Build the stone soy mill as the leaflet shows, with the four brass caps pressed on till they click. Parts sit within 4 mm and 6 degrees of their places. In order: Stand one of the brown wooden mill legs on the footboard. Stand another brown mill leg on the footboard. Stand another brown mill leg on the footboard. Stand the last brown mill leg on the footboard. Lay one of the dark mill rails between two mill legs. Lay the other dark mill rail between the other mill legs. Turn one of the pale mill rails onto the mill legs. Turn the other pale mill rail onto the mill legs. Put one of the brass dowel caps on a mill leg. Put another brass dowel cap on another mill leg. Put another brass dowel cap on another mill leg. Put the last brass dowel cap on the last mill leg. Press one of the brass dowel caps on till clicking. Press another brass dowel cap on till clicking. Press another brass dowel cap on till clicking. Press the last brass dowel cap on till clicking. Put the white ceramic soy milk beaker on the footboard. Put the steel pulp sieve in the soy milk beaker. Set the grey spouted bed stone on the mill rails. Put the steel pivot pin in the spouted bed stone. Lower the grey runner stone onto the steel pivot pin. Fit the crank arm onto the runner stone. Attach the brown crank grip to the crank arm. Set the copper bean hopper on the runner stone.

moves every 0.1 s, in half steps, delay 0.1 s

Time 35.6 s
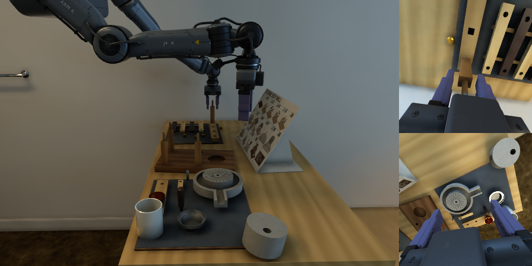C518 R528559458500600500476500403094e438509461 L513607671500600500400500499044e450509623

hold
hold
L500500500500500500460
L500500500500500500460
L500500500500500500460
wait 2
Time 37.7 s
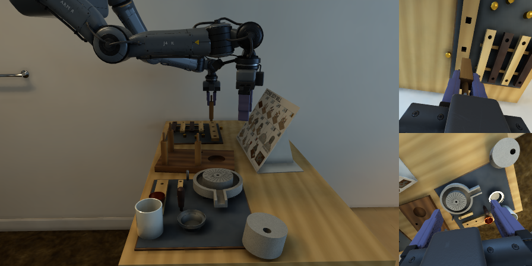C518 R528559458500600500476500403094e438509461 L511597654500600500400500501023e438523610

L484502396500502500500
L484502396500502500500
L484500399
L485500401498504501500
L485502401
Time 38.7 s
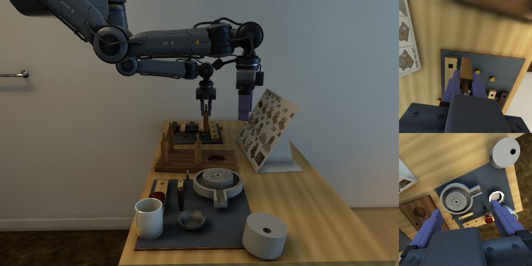C518 R528559458500600500476500403094e438509461 L502597598500600501400500506023e415533585

L485500401498502501500
L485500401
L484504404500504500500
L486506410
L488512418
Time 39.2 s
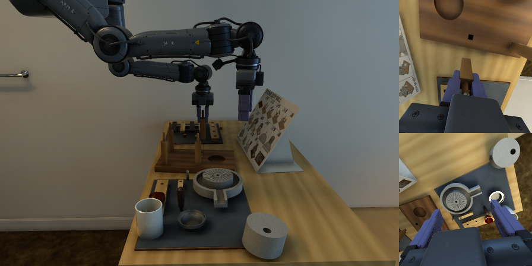C518 R528559458500600500476500403094e438509461 L498598568500600501400500509023e409534582

L490520435
L492524458499502498500
L497516481
L500506496
hold
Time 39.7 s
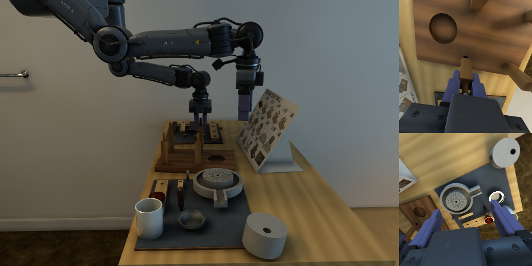C518 R528559458500600500476500403094e438509461 L496602558500600500400500509023e410534582

hold
hold
L500502500
L499506498501502502500
L501508497
L502508499
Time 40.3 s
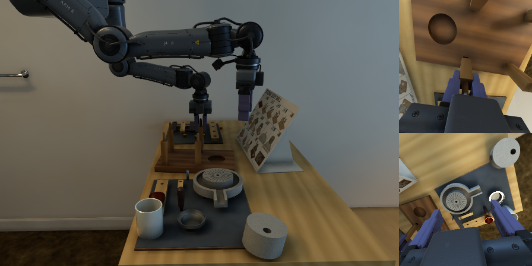C518 R528559458500600500476500403094e438509461 L496603558499600501401499510023e411534582

L500508500
L500510500
L500510500e497500492
L500510500e497500492
L499510498500500500500e502500499
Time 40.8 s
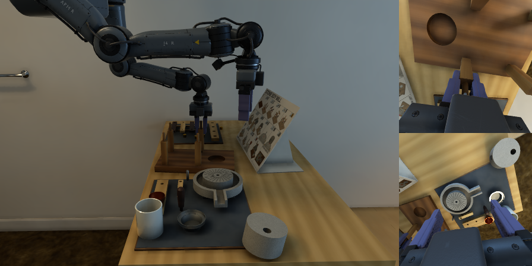C518 R528559458500600500476500403094e438509461 L496606557499600500401499510023e411534582

L500510500
L500510500
L500510500
L500506500
hold
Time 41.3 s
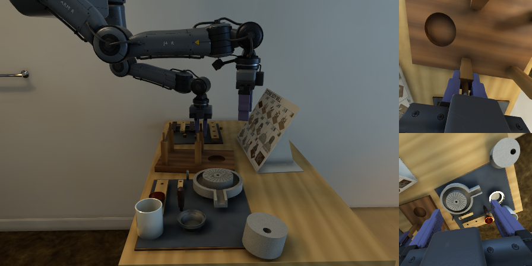C518 R528559458500600500476500403094e438509461 L496608557499600500401499511023e412534582

hold
hold
L500500500
hold
hold
hold
L500500500500500500512
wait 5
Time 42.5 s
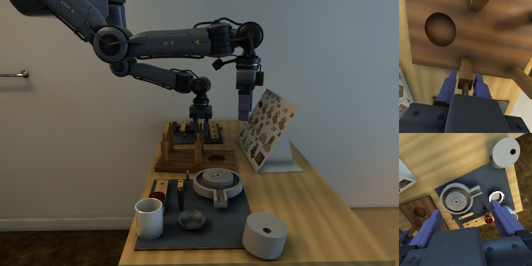C518 R528559458500600500476500403094e438509461 L496608557499600501401499510035e412534582

L500490500
L500466500
L499440503
L498420508
L495426529500500500506
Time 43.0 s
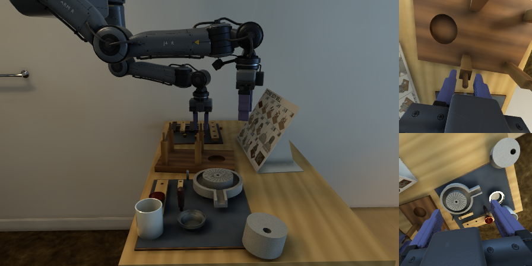C518 R528559458500600500476500403094e438509461 L496596558500600500401500510035e409534581

L491466565500498500500
L487504596
L485524604500496500500
L487530603500496500500
L488532600500496500500
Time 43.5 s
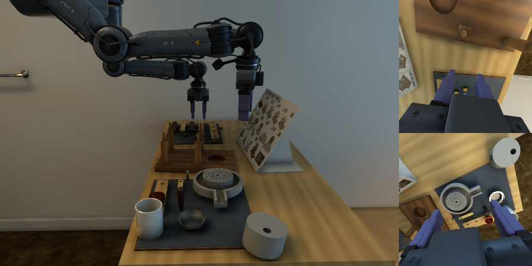C518 R528559458500600500476500403094e438509461 L493595579500600500400500508041e404534582

L489532602
L489532602500496500500
L489532602
L486532601502496499500
L489530602502496499500
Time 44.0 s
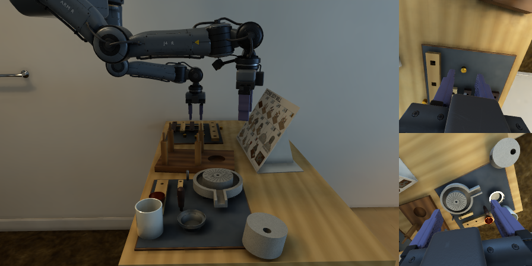C518 R528559458500600500476500403094e438509461 L489605610500600500400500504041e405534583

L489530602
L488530600500496500500
L488532600e528496537
L488532600502496499500e529494543
L488530600502496499500e530490552
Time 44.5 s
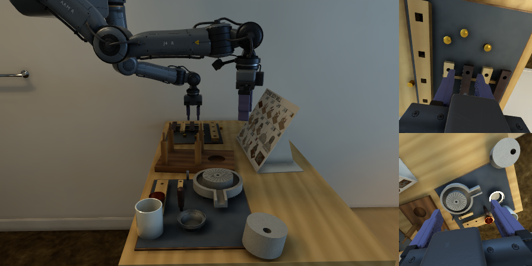C518 R528559458500600500476500403094e438509461 L486613635500600499400500502041e411533591

L489528595e530486555
L492522574500498500500
L495514548
L495506522
hold
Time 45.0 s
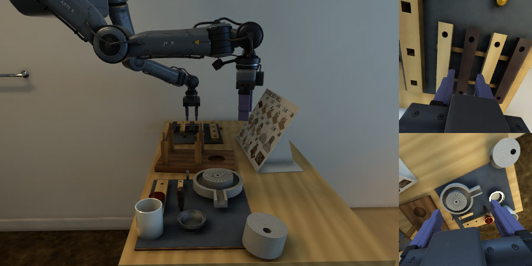C518 R528559458500600500476500403094e438508461 L484619656500600499400500499041e419530604

hold
L502500499
hold
hold
L500516500501498502500
L502532499
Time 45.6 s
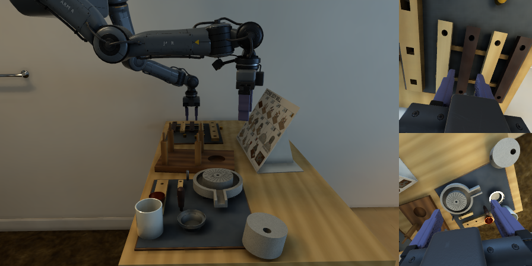C518 R528559458500600500476500403094e438508461 L484619656500600500400500499041e419530605

L502538499502500499500
L500536500
L497530499500500500500
L500520500
L501510502
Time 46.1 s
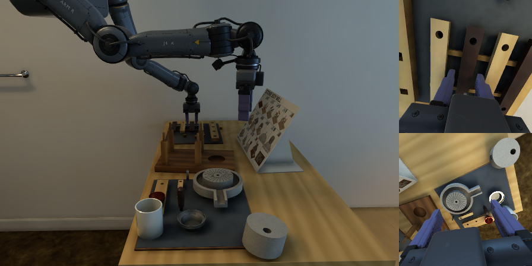C518 R528559458500600500476500403094e438508461 L484628655500600500400500499041e422528608

hold
hold
L500500500500500500460
hold
hold
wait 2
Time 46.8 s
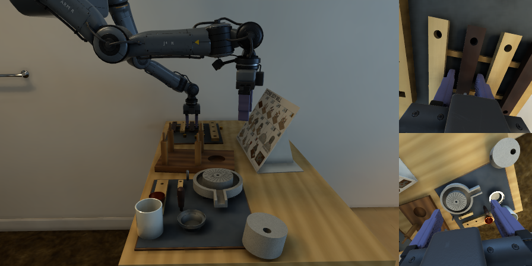C518 R528559458500600500476500403094e438508461 L484630656500600500400500499038e423528608

hold
hold
hold
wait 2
L502474492
L502448480
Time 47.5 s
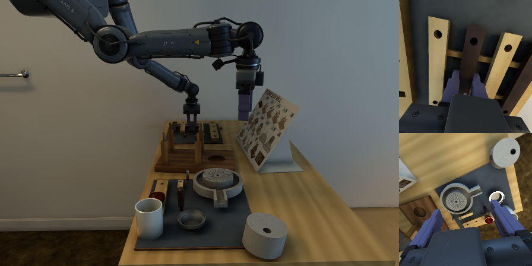C518 R528559458500600500476500403094e438508461 L484627655500600500400500499025e421529607

L498442449500502500500
L499446420
L499454401498502501500
L500460398498504501500
L500464398
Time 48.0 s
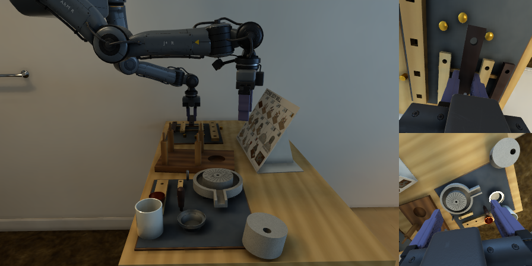C518 R528559458500600500476500403094e438508461 L484614637500600500400500500025e411533594

L498466395500502500500
L496464396500502500500
L490464398498504501500
L486464400
L484466399500502500500
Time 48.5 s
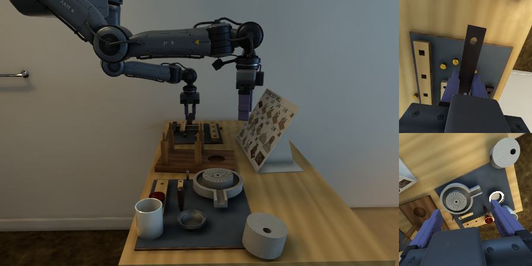C518 R528559458500600500476500403094e438508461 L483604608500600500400500503025e399533582

L480466401500502500500
L476464402498504501500
L473464401
L470464403500502500500
L465466406500504500500e469492529
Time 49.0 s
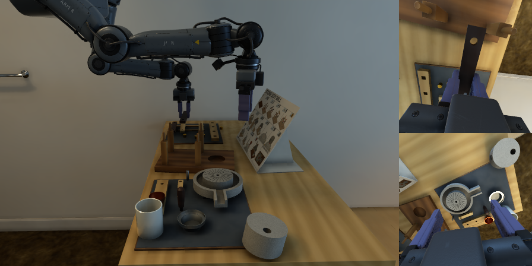C518 R528559458500600500476500403094e438508461 L476594581500600501400500505025e387532581

L463466408e478494533
L460468407498502501500e488496534
L459472410498502501500
L462486413498504501500
L465506423
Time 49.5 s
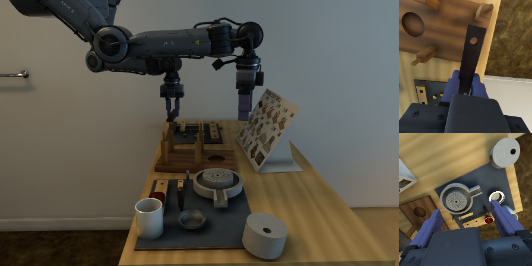C518 R528559458500600500476500403094e438509461 L465585555500600501400500508025e383530591

L477526446
L489538471
L495528489
hold
hold
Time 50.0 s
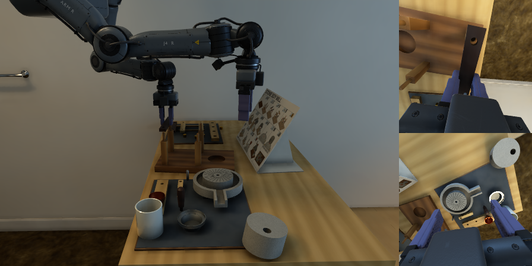C518 R528559458500600500476500403094e438509461 L461592544500600500400500509025e386530595

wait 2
L502504499
L501508497500502500500
L501510497
L500510500
L500510500
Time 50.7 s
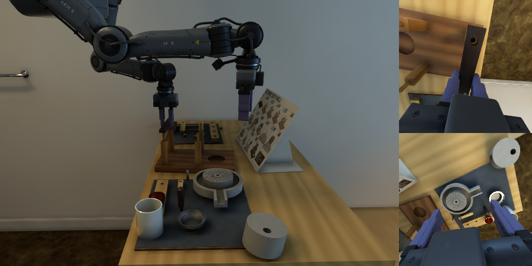C518 R528559458500600500476500403094e438509461 L461593544500600500400500510025e386531595

L500510500
L502510499
L500510500
L500510500
L500510500
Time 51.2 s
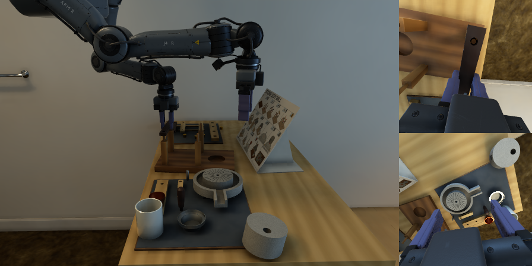C518 R528559458500600500476500403094e438509461 L461596544500600500400500510025e387531595

L500510500
L500510500
L500510500
L500510500
L500510500
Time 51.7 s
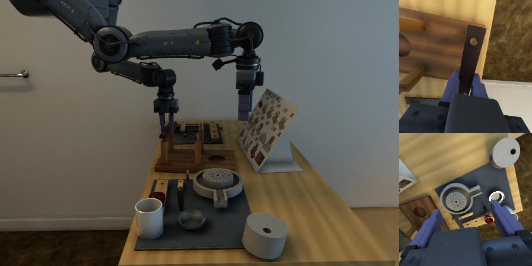C518 R528559458500600500476500403094e438509461 L461599544500600500400500510025e387531595

L500510500
L500510500
L500510500
L500510500
L500508500
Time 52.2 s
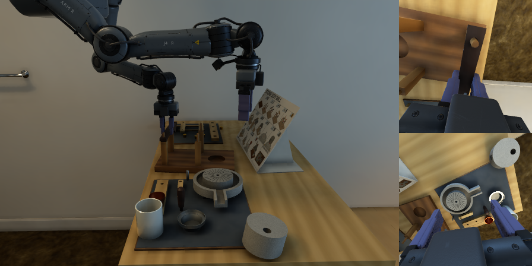C518 R528559458500600500476500403094e438509461 L461602544500600500400500510025e388531595

L500504500
hold
L500502500
hold
hold
L500502500500500500512
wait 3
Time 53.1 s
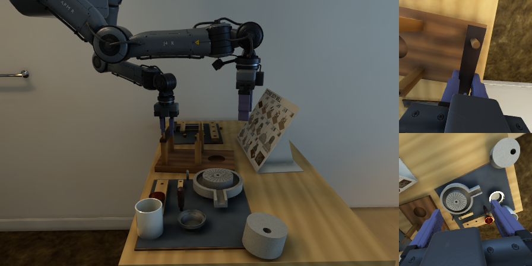C518 R528559458500600500476500403094e438509461 L461603544500600500400500510025e388531595

hold
hold
L501486502
L499460503
L495444522501498494504
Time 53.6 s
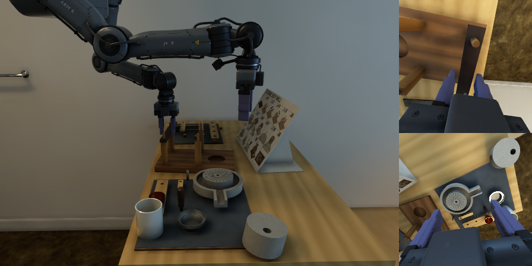C518 R528559458500600500476500403094e438509461 L461600544500600500400500510037e388531595

L491442553502494489500
L486456582504492483500
L483476596503490479500
L483494603503488479500
L484506605503490482500
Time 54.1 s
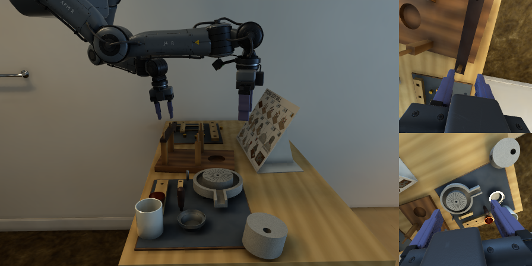C518 R528559458500600500476500403094e438509461 L457589563514599503401514503041e378524611

L487512603502492485500
L487514603504492488500
L493516604504492491500
L498520605501494494500e447484465
L496524602
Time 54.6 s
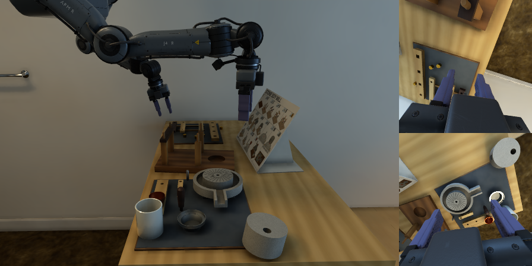C518 R528559458500600500476500403094e438509461 L454593592525597507403526496041e363510621

L498526601499498503500
L501528603499498506500
L505532601498500508500
L505534598497502514500
L510534598496504517500
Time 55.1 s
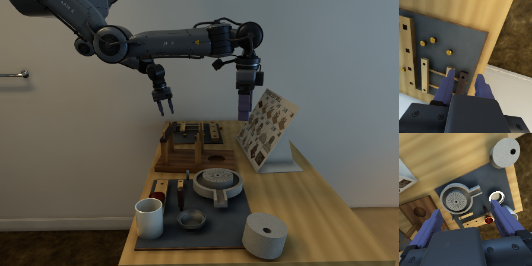C518 R528559458500600500476500403094e438509461 L454601620520598506402521494041e362512617

L510536595496504517500
L509538593496504517500e571512538
L509540589496504517500
L509540582497504514500
L508540568499502513500
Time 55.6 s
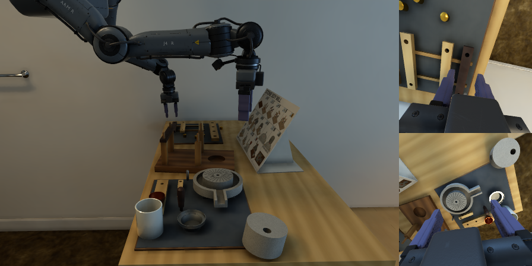C518 R528559458500600500476500403094e438509461 L457612646506600501400506498041e381516628

L504542547499502510500
L503532527
L499514510
hold
hold
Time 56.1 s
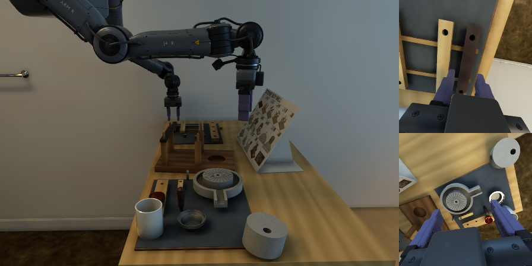C518 R528559458500600500476500403094e438509461 L458619655500600500400500499041e393516633

hold
hold
L500516500
L499532498
L501538497
L500536500
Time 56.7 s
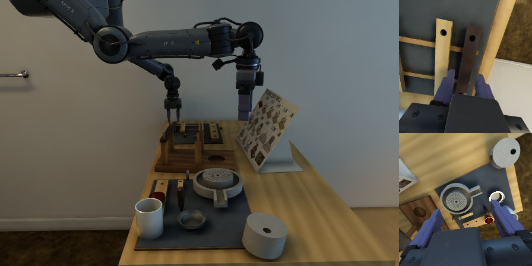C518 R528559458500600500476500403094e438509461 L457623655500600500400500499041e395516632

L500528500
L500520500
L500512500
hold
hold
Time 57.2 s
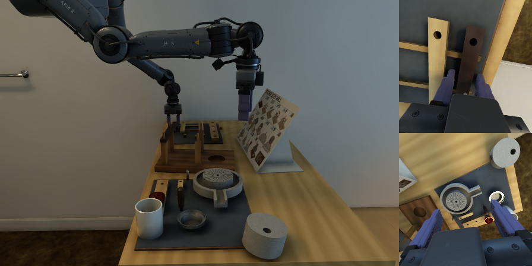C518 R528559458500600500476500403094e438509461 L458630655500600500400500499041e398518631

L498498501500500500460
hold
L500500500
hold
hold
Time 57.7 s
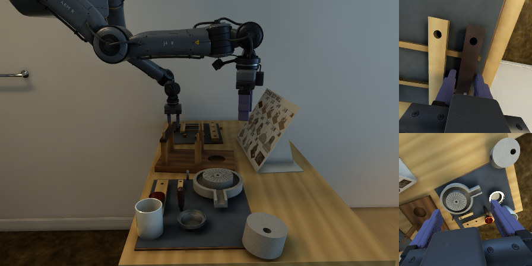C518 R528559458500600500476500403094e438509461 L457630655500600500400500499030e398518631

hold
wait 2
L503474493
L507450481501498497500e466498495
L518444453501496494500e458506482
L529450422501494490500e460512471
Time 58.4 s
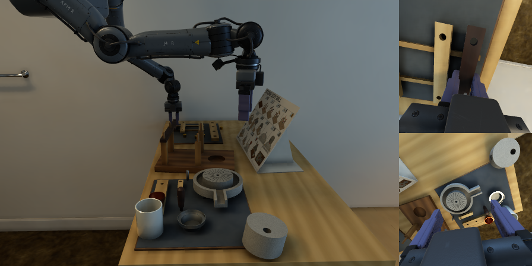C518 R528559458500600500476500403094e438509461 L458624653501600501400501498025e394517631

L536456407500494488500e465516463
L536460404501494490500
L536462404501496490500
L536464404500498488500
L534464405501500490500
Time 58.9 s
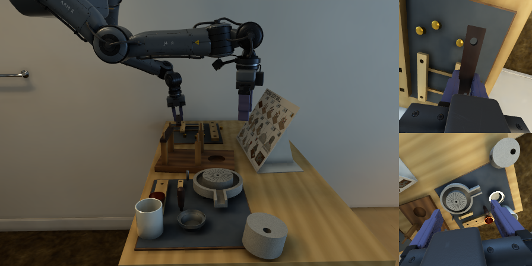C518 R528559458500600500476500403094e438509461 L469611627512599502401512493025e385522620

L534464405502504492500
L536464404502510492500e503514472
L533466403500512493500
L531468400500512496500
L532470401501514497500
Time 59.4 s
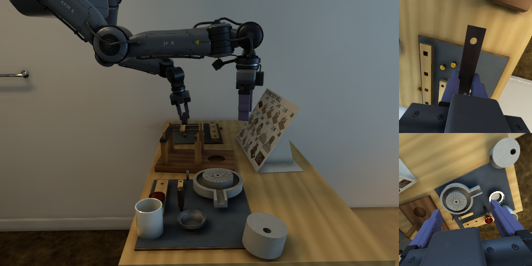C518 R528559458500600500476500403094e438509461 L477602602519598503402519499025e385525614

L530472401501512502500
L527474400500510504500
L528474399500508507500
L528476399499504510500
L527478397499502513500
